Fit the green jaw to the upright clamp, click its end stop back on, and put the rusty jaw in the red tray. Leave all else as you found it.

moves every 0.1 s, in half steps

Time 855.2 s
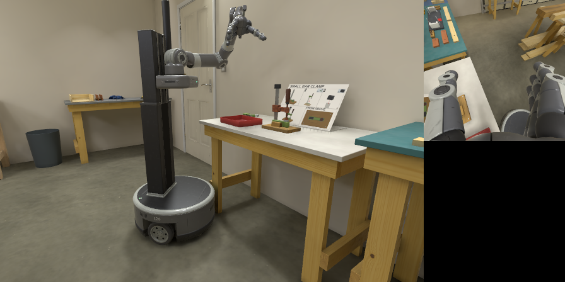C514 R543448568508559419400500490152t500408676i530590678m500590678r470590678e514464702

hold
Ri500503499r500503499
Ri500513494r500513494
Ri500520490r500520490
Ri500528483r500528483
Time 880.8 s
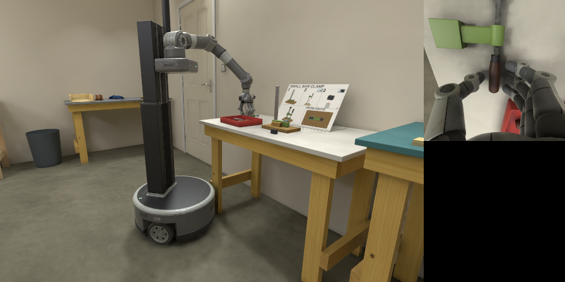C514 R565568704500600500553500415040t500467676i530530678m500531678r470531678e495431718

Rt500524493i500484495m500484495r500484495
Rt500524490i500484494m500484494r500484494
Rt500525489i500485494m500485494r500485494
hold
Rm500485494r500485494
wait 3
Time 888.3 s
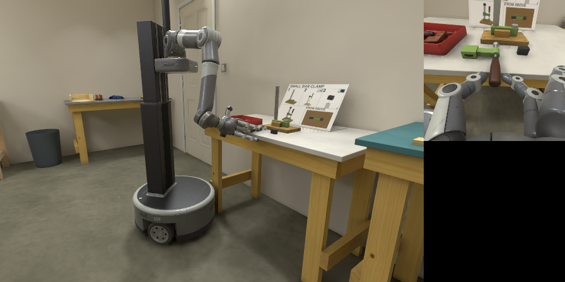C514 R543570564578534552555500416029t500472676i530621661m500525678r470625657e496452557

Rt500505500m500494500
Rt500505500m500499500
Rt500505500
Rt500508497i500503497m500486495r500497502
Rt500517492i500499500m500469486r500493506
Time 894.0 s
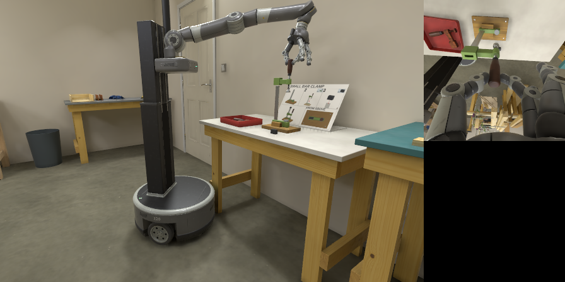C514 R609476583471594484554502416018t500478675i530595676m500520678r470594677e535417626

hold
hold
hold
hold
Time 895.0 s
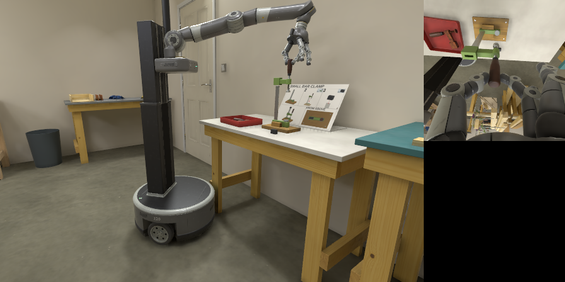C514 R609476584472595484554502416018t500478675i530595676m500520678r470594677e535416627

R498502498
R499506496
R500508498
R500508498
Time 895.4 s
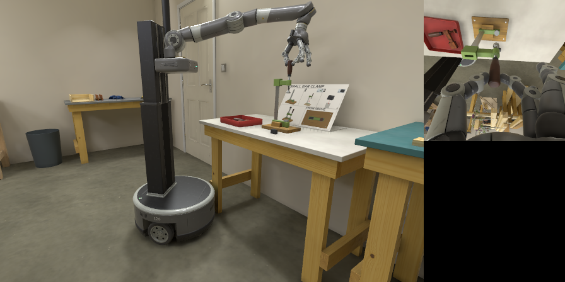C514 R609478583472595484554502416018t500478675i530595676m500520678r470594677e535416627

R498508500
R498506500
R500502502
R500500500
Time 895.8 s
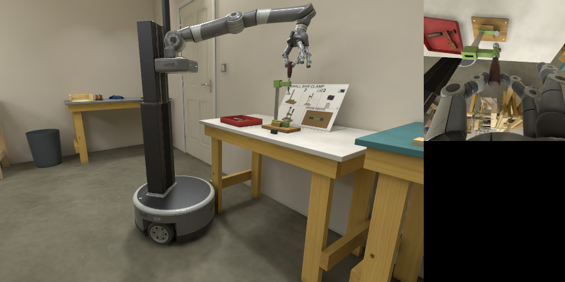C514 R609479583472595484554502416018t500478675i530595676m500520678r470594677e535417627

hold
hold
R497502505496500499500
R497510507493500497500
R497522507
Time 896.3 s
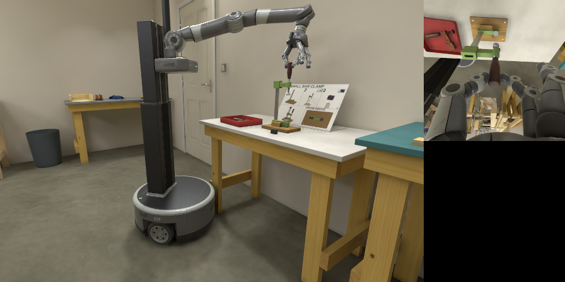C514 R608481584473595482554500416018t500478675i530595676m500520678r470594677e535414631

R498532500498500500500
R500540498
R500546500
R498554502e506524511
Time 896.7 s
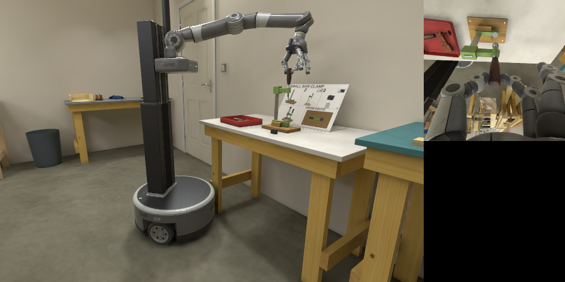C514 R608490584472594481554499416018t500479675i530595676m500520678r470594677e536417633

R498564500
R500570502
R500568502
R498564500
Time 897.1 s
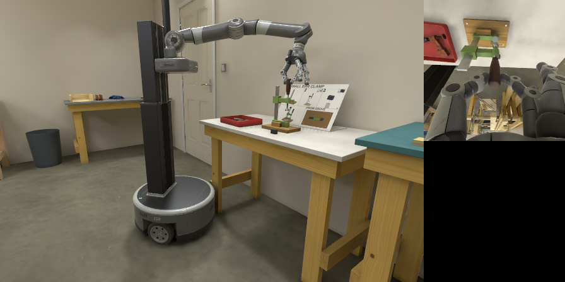C514 R608504584472594481554499416018t500479675i530595676m500520678r470594677e537424634

R498560500
R498548500
R500532500
R498516500
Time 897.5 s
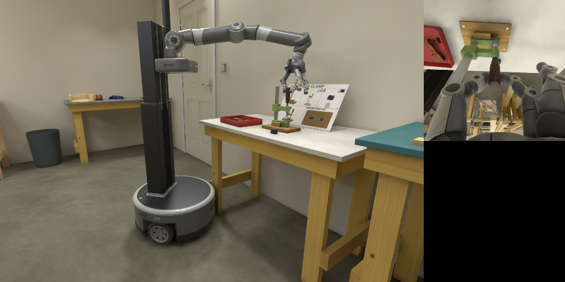C514 R608515583472594481554499416018t500479675i530595676m500520678r470594677e538429634

hold
R500498502
hold
Rt500520491m500468485
Rt500507497m500488496
Rt500499500m500501500
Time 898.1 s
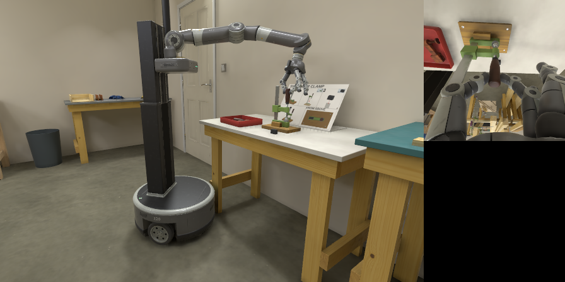C514 R608516583473594481554499416019t500478675i530595676m500521678r470594677e538429634

R500496502t500498500m500502500
Rt500497500m500503500
R500496500t500496500m500503500
R500494500t500489500i500514493m500511499r500515492
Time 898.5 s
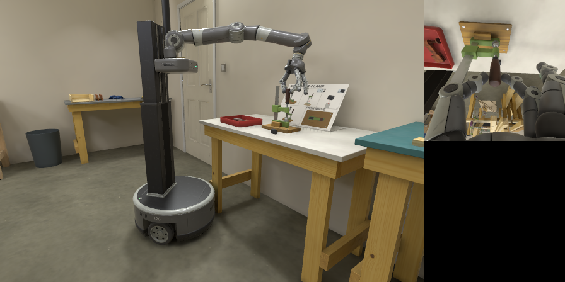C514 R608515584473594481554499416028t500474675i530596676m500525678r470595677e538429634

R500478500i500517491m500509500r500522487
R498466498500500498500t500492500i500517490r500523486
R480474481503500493500i500515489r500516489
R459492465504500491500i500513490r500510492
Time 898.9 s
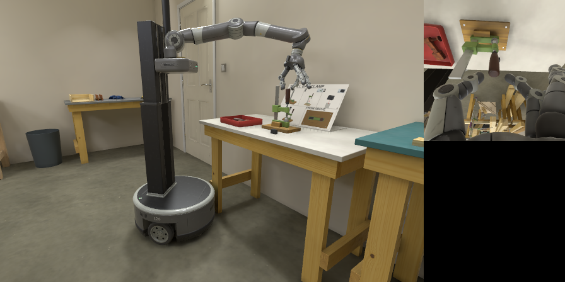C514 R606510581476595482554498416044t500465675i530617664m500533678r470621661e537423636

R448518459508500486500i500510492e486438523
R448548459511498480500r500503497e486448515
R447568457512498475500r500503497
R445584453515498469500i500501499r500504497
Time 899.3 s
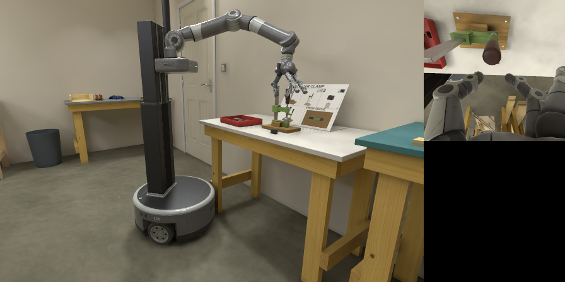C514 R596520573488599489555497416045t500465675i530624658m500533678r470621660e534411638

R440596450518498462500
R447594455519498462500r500503497
R457582465518498464500r500501499e477480394
R466578472516498467500e476498391
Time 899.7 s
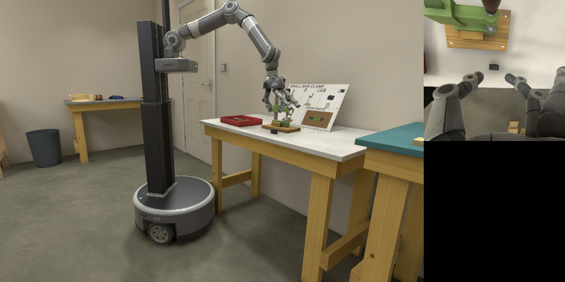C514 R584542564518598505555494417045t500465675i530624657m500533678r470625657e530404619

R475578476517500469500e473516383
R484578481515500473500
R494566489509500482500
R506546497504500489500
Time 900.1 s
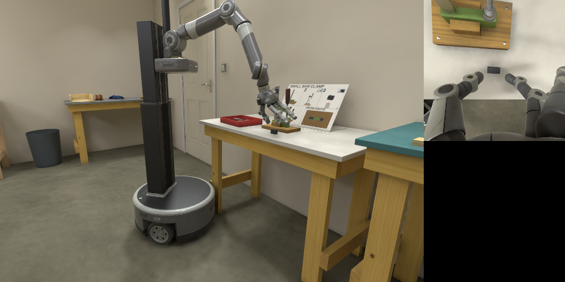C514 R582557561533594513555493417045t500465675i530624657m500533678r470625657e525410598

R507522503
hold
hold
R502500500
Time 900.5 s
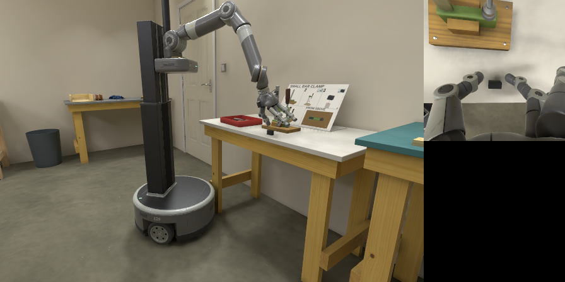C514 R582559561534593513555492417045t500465675i530624657m500533678r470625657e525413596

hold
hold
R481502485500502500500t500496501m500503500
R464506470500504500500
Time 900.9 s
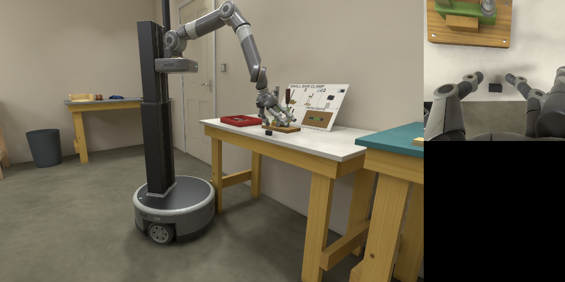C514 R580559559534593513554492416048t500464676i530624657m500535678r470625657e524413595

R463518466t500497500
R473530472500502500500
R491538485
R508534499
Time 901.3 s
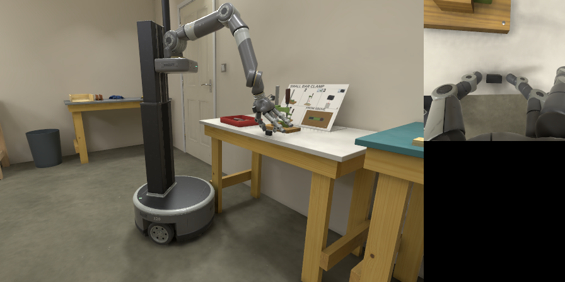C514 R576566554534593513553492415051t500462676i530624657m500536678r470625657e523417589

R507522503
hold
hold
hold
hold
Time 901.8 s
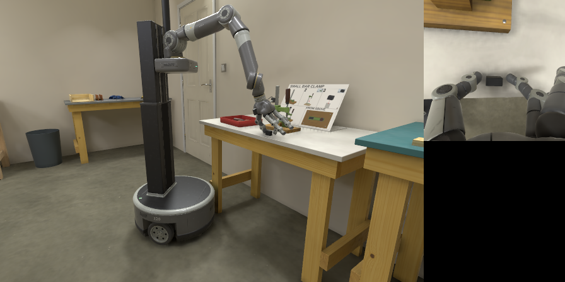C514 R576568554534593512552492415051t500462676i530624657m500536678r470625657e523419589

hold
R502500500
hold
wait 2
Rt500504500m500495500
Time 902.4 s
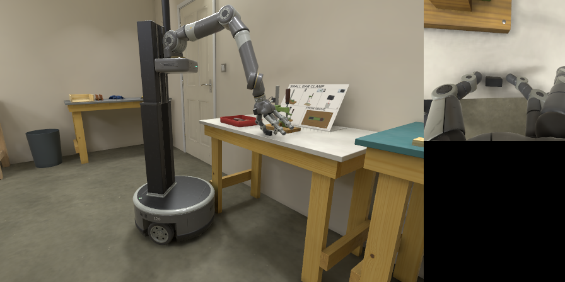C514 R577568554534593512552492415051t500462676i530624657m500536678r470625657e523420589

Rt500505500
Rm500495500
Rt500505500m500495500
Rt500505500m500495500
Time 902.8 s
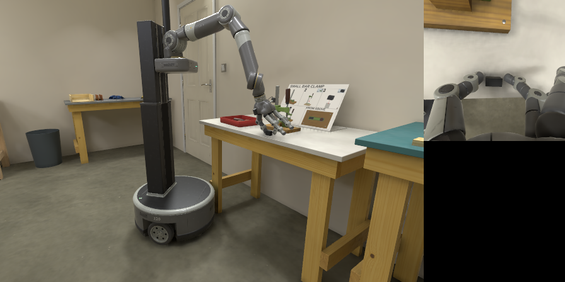C514 R577568554534593512552492415041t500466676i530624657m500531678r470625657e523420589

Rm500495500
Rt500504500m500495500
Rt500504500m500495500
Rt500504499m500492498r500499501
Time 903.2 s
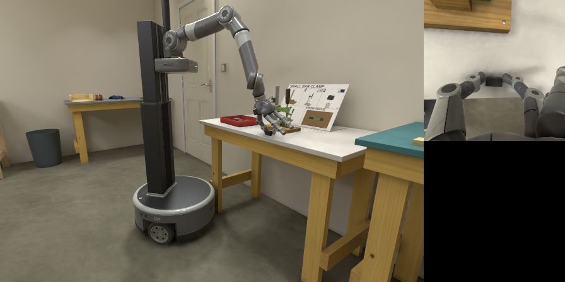C514 R577568554534593512552492415033t500470676i530624657m500526679r470625657e523419589

Rt500515495i500494505m500476491r500494505
Rt500525490i500493506m500462482r500493506
Rt500528488i500492506m500460479r500492506
Rt500529488i500492506m500460479r500492506
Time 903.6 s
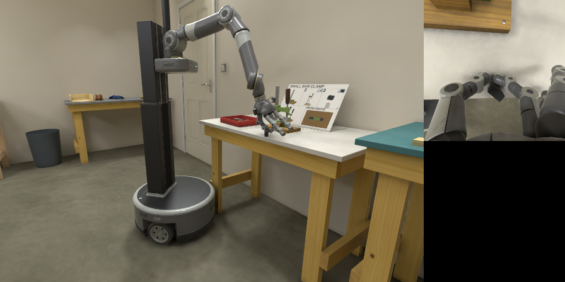C514 R577568554534593512552492415000t500484671i530617663m500502668r470617663e523420589

Rt500522492i500492506m500475487r500492506
R500496500i500492505m500481492r500492505
R500486502t500495505i500511491m500512510r500511491
Rt500496504m500510508
